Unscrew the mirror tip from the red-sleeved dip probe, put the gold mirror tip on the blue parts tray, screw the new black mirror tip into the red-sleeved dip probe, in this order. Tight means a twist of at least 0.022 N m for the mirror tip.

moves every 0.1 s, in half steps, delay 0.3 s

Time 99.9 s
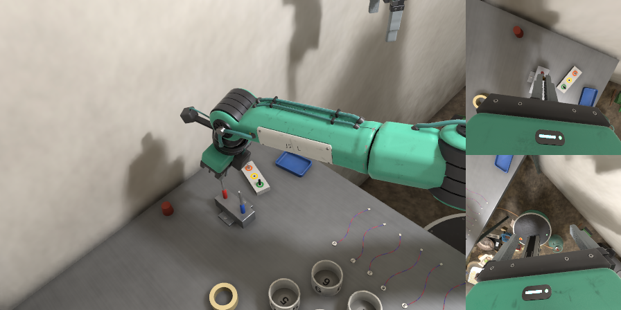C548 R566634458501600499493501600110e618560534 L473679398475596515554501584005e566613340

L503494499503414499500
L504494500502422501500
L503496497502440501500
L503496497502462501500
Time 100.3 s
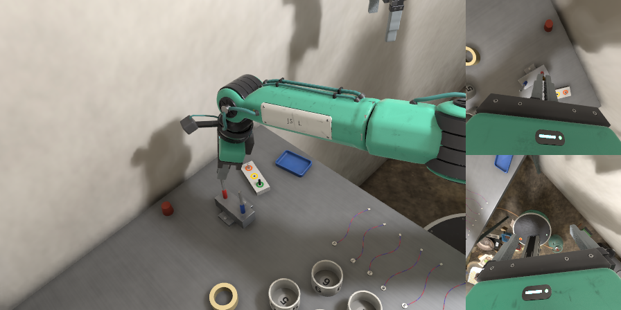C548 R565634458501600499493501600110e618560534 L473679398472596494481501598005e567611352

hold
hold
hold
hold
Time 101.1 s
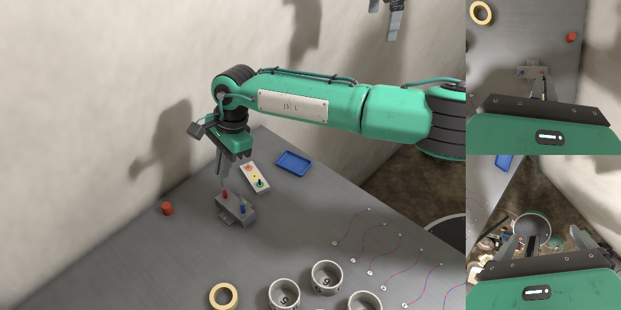C548 R566634458501600499493501600110e618560534 L473678398476596484445500583007e568615361

L505498498500504500500
L505496498500526500500e496482474
Re496500500 L506496496501554503500
L504496495501578503500e493478434
L505502498500592500500
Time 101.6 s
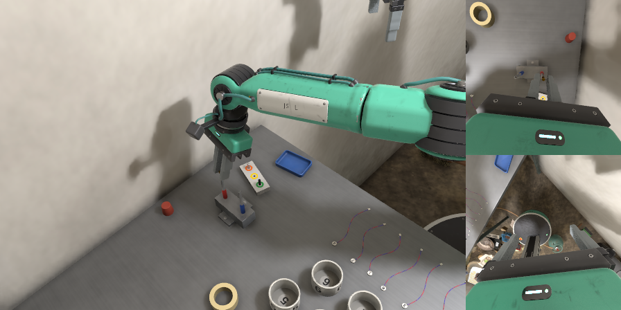C548 R565634458501600499493501600110e618560534 L473678398476596484446501584015e568615362

L503492499500598500500
L503498497500598500500
L503500497499598502500e496528479
L503500497499596502500
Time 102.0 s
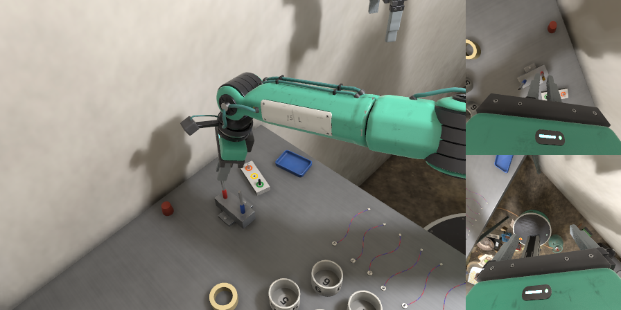C548 R566634458501600499493501600110e618560534 L473678398471596499498500600015e567609347

L503498497500584500500
L503500497500568500500
L505500498499546502500
L505500498499526502485
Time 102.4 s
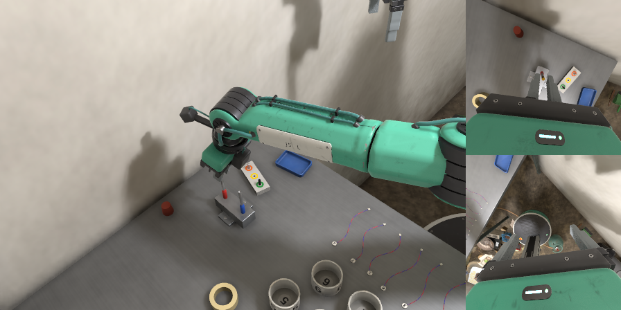C548 R566634458501600499493501600110e618560534 L473678398480596521572500569015e566616341

L506498496500512500500
L505498498
hold
L505498498499494502500
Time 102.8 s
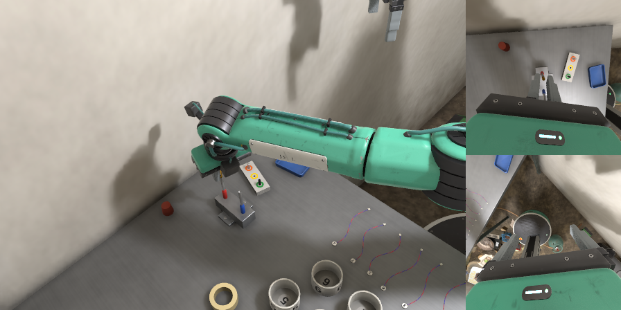C548 R565634458501600499493501600110e618560534 L473678398487596526590500544005e566619345

L505496498500474500500
L504496500500450500500e500480485
L504496500500426500500
L504494500501408498500
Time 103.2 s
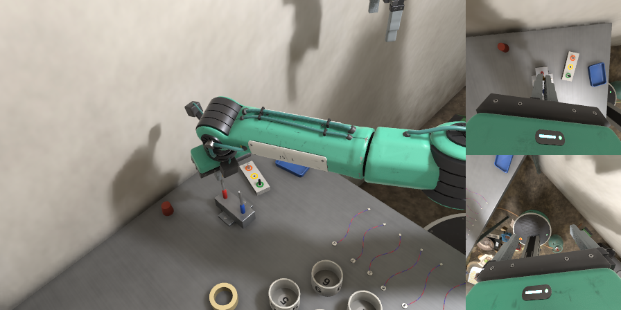C548 R566634458501600499493501600110e618560534 L473678398486596526588500547005e566618343

L504494500503398499500e502472520
L504496500503394499500
L504496500503392499500
L505496498503392499500e504508582
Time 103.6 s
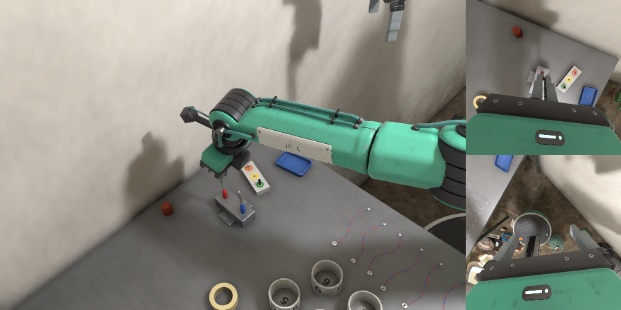C548 R566634458501600499493501600110e618560534 L473679398474596513545500589005e566611342

L505496498500410500500
L505496498500432500500
L505496498502462501500
L506496496502486501500
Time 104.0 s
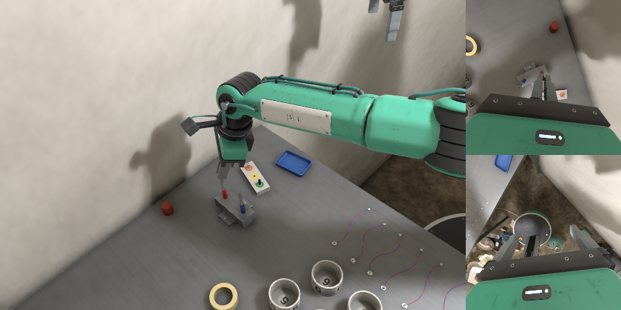C548 R565634458501600499493501600110e618560534 L473678398473596490466500594005e568611356

hold
hold
L506496496500500500510
hold
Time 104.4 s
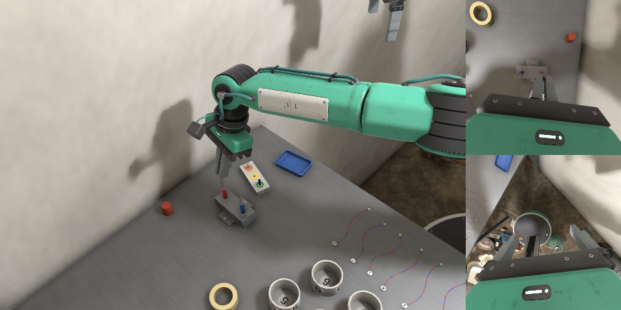C548 R565634458501600499493501600110e618560534 L473678398475596484444500583005e568613361

L505496498500502500500
L503498497500524500500
L503500497500550500500
L504496495500572500500e494480443
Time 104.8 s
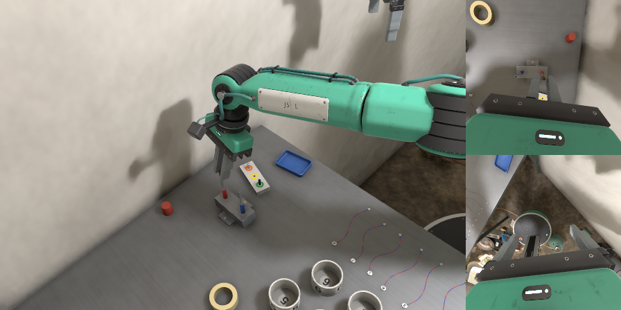C548 R566634458501600499493501600110e618560534 L473678398475596484444500583015e568613361

L505496498500590500500
L503496497499598502500
L503498499499598502500
L501498498500598500500e499530478
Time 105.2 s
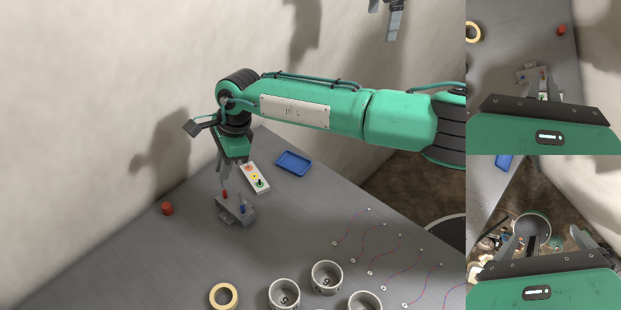C548 R565634458501600499493501600110e618560534 L473678398471596495485500599015e567609348

L503500497500598500500
L503500497499588502500
L503500497499572502500
L505498498500550500500
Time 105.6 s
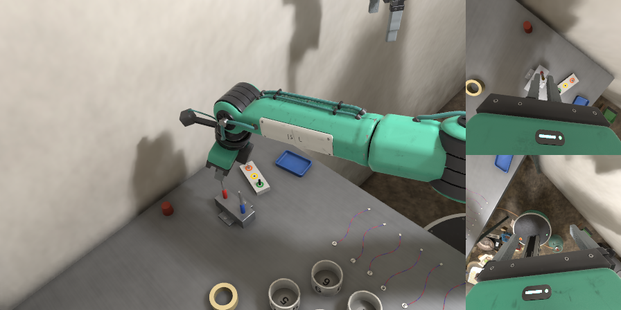C548 R565634458501600499493501600110e618560534 L473678398476596516557500582015e566614340

L505498498500528500485
L505500498500514500500
L505498498
hold
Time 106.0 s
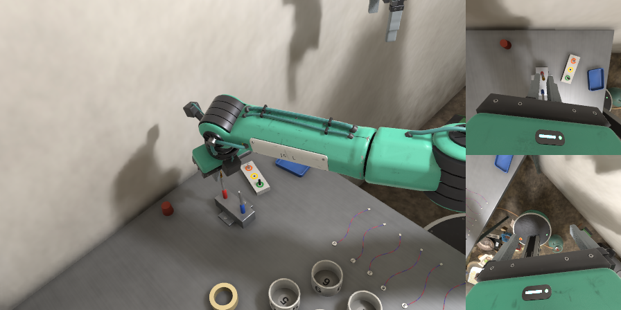C548 R565634458501600499493501600110e618560534 L473678398487596526589500547015e566619345

L505498498499498502500
L505498498499478502500
L504496500500454500500e501484483
L503496499501430498500
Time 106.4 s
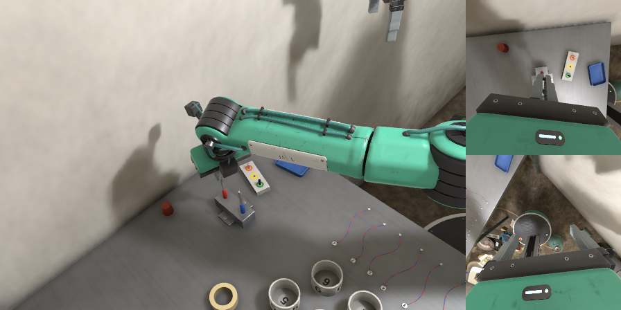C548 R565634458501600499493501600110e618560534 L473678398488596527590499543005e566619345

L504496500501410498500e503472497
L504496500502400501500
L504496500503394499500e503476538
L504496500503392499500
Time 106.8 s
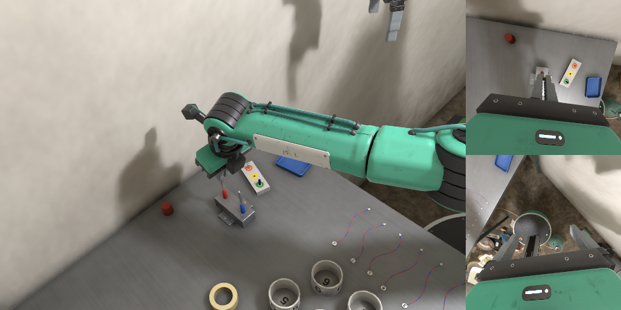C548 R566634458501600499493501600110e618560534 L473678398478596518564500576005e566613341

L504496500503392499500
L504496500503406499500
L503496497503428499500
L505496498502456501500
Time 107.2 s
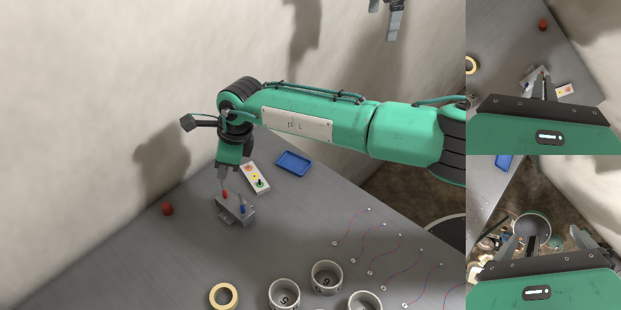C548 R565634458501600499493501600110e618560534 L473678398471596496489501599005e567610351

L506496496502482501500
hold
L506496496500500500500
L506496496500500500510
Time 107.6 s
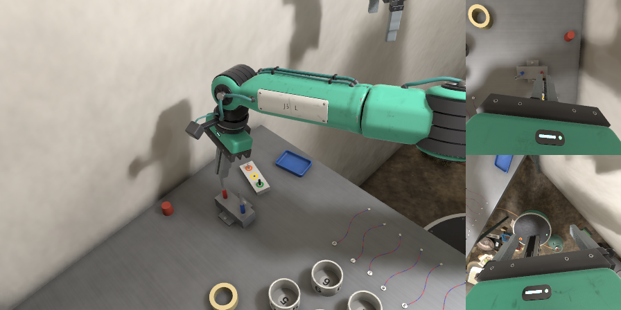C548 R565634458501600499493501600110e618560534 L473678398476596484445500584005e568614361

hold
hold
L505500498500516500500e500496496
L503500499499544502500
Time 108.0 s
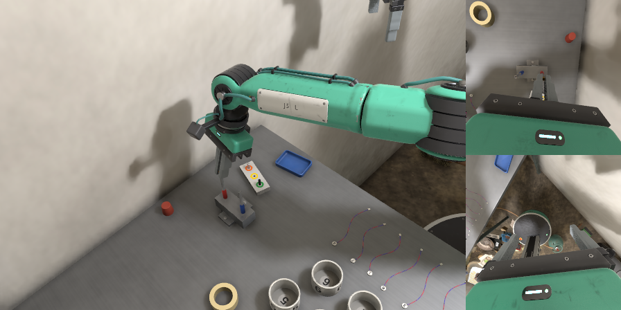C548 R566634458501600499493501600110e618560534 L473678398476596484445500583013e568614361

L503496497499570502500
L504496495500588500500
L503498497500596500500e495506446
L503498499500598500500
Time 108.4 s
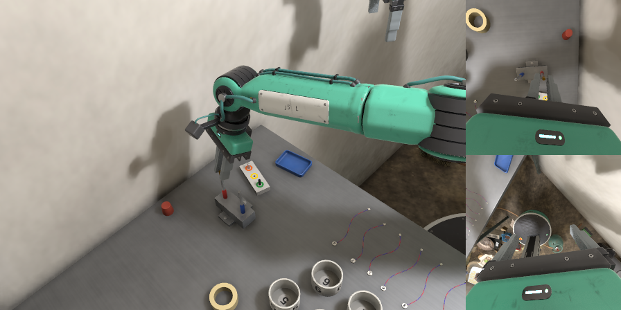C548 R565634458501600499493501600110e618560534 L473678398473596488459500591015e568611356

L503498499500598500500
L503498497499598502500e495532491
L503498497499590502500
L503498497499574502500
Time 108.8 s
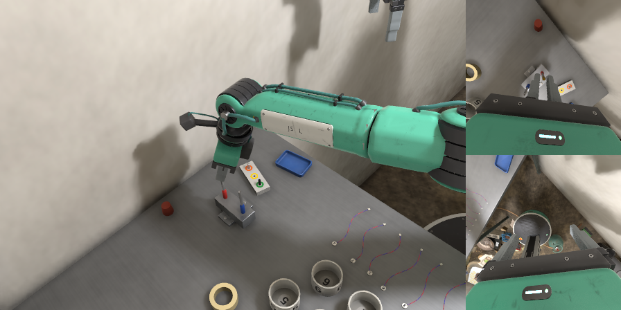C548 R566634458501600499493501600110e618560534 L473678398472596508528500596015e566610342

L505500498500554500500
L505500498500534500485
L505500498500516500500
hold
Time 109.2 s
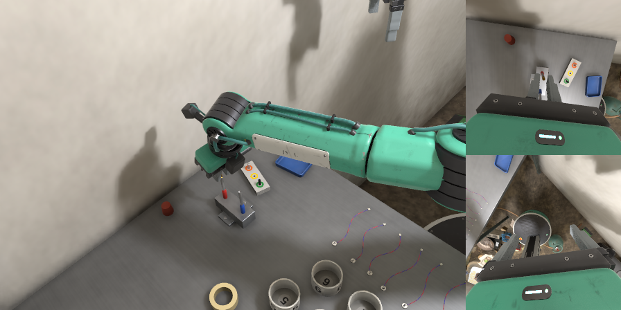C548 R565634458501600499493501600110e618560534 L473678398485596525585500553015e566618344

hold
hold
L504496500500484500500
L504496500500460500500
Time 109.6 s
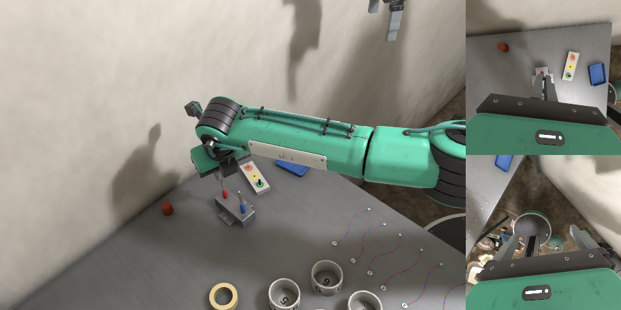C548 R565634458501600499493501600110e618560534 L473678398488596526590500543005e566619345

L504496500502434501500e499476478
L504496500503414499500
L504494500503402499500
L504496500503396499500e500476537
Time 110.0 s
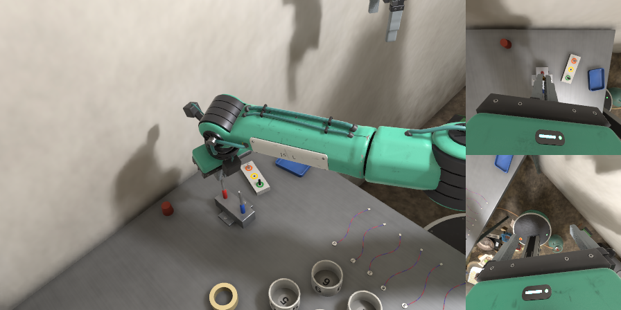C548 R566634458501600499493501600110e618560534 L473678398484596523583500556005e566618342

L504496500503392499500
L504496500503390499500
L504496500503402499500
L503496499503424499500
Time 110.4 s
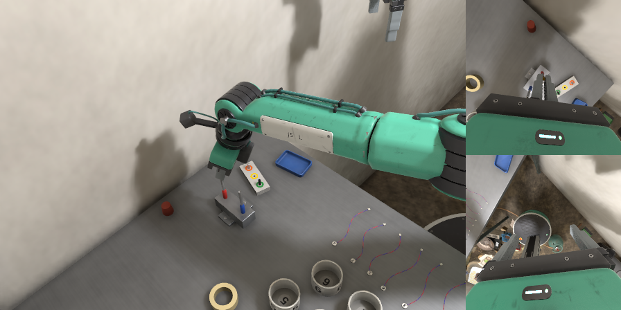C548 R566634458501600499493501600110e618560534 L473678398471596503514501599005e567609346

L503496497502450501500
L503496497502476501500
L503496497502494501500
hold
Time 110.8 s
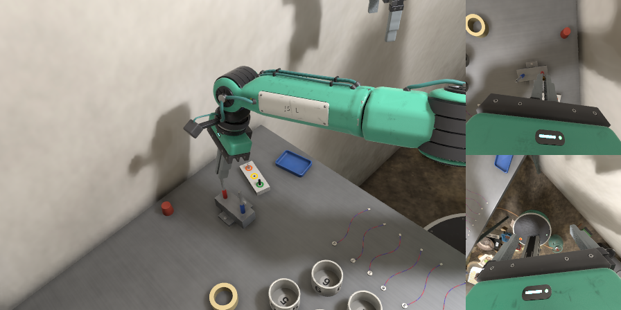C548 R565634458501600499493501600110e618560534 L473678398475596486453501589005e568613359

hold
L503496497502500501510
hold
hold
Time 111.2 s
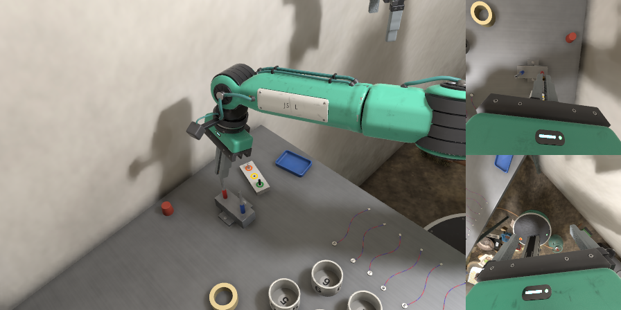C548 R566634458501600499493501600110e618560534 L473678398476596484445501583005e568615362

hold
L506498496499512502500e498490495
L505498498499538502500
L505496498500564500500
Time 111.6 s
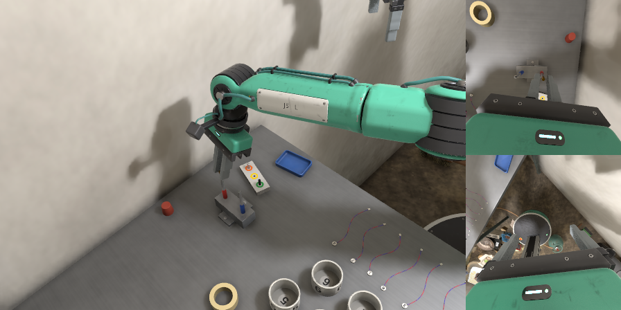C548 R566634458501600499493501600110e618560534 L473678398476596484445500583015e568615362

L503496497500584500500
L503498497500596500500
L503498497500598500500e497514451
L503500497499598502500
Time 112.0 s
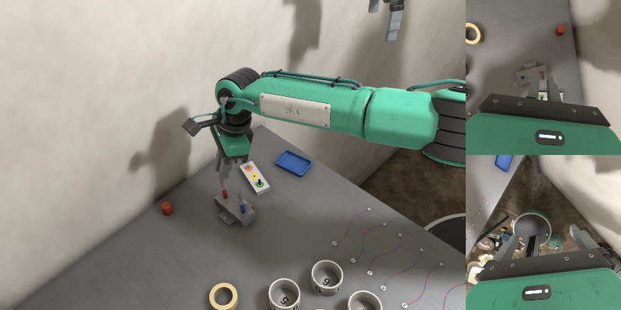C548 R566634458501600499493501600110e618560534 L473678398471596496486500599015e567609350

L504500500499600502500
L503498497500592500500
L502498494500578500500e498532530
L503500497500560500500
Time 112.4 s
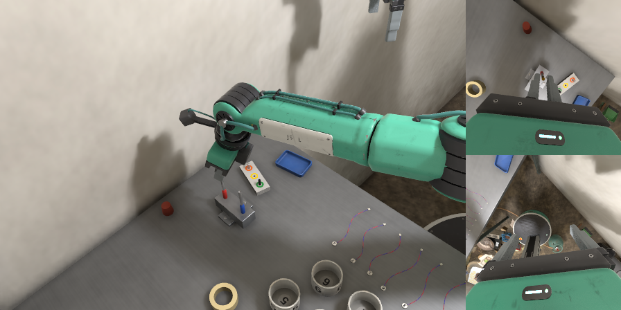C548 R566634458501600499493501600110e618560534 L473678398476596517559500581015e566613340

L504498500499538502500
L507500499499518502485
L506498496500506500500
hold
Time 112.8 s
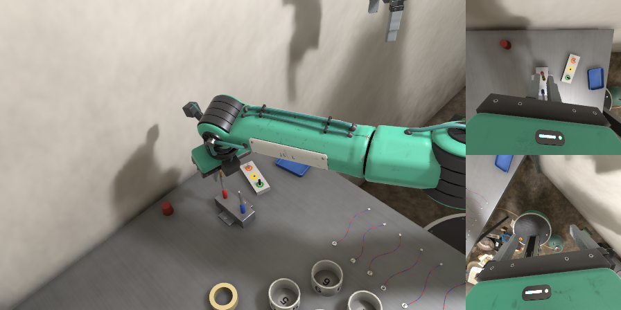C548 R565634458501600499493501600110e618560534 L473678398487596526589500546015e566618345

hold
L505496498499488502500
L504496500499464502500
L503496499500440500500e503480484
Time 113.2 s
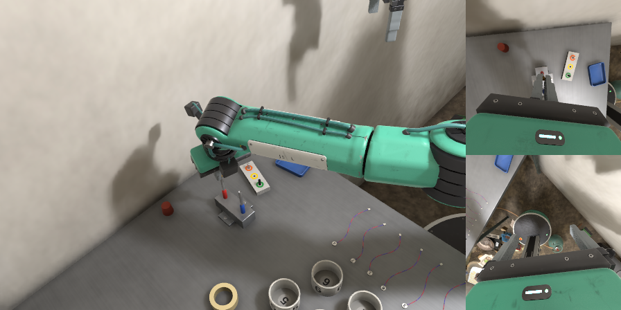C548 R565634458501600499493501600110e618560534 L473678398488596526590499543005e566619346

L504494500503418499500
L504494500503404499500
L504494500503396499500e503474529
L504494500503392499500
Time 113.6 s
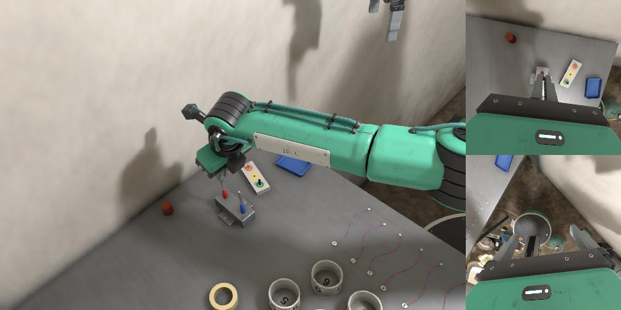C548 R566634458501600499493501600110e618560534 L473678398477596518563501578005e566614340

L504496500503392499500
L503496499503398499500e509516586
L505496498502418501500
L505496498502444501500
